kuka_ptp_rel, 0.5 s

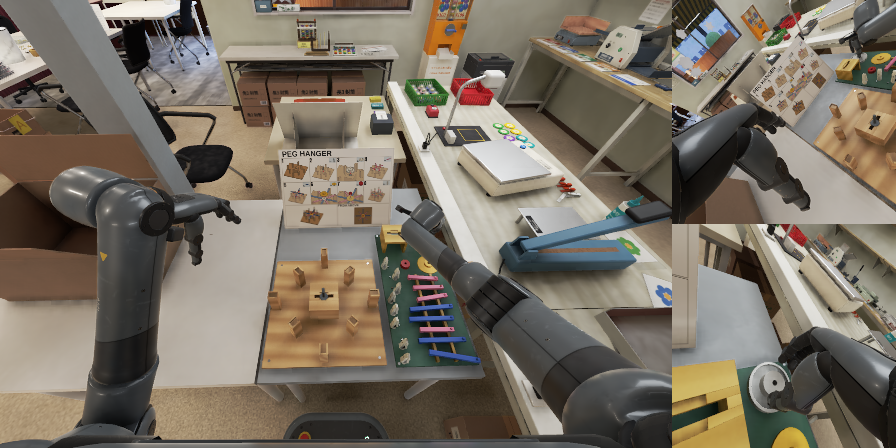R joints 42 20 -39 36 5 -52 80, 708 -320 47, 0 0 -100, 72 -69 0, 47, tips 16 15 124, 26 79 125, 6 78 125, -13 40 67. L joints 6 20 3 140 31 -106 2, 459 254 342, -1 1 -100, -94 34 1, 96, tips 17 13 122, 29 -106 123, 6 -107 125, -18 -107 121. Torso joints 749. Base. Head 0 49. Camera 129 0 759, 66 0 -75, 0 -100 0

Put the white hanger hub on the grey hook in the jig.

R: PTP_REL {A1 1.96, A2 -2.03, A3 -1.11, A4 -5.83, A5 0.67, A6 2.76, A7 0.24}
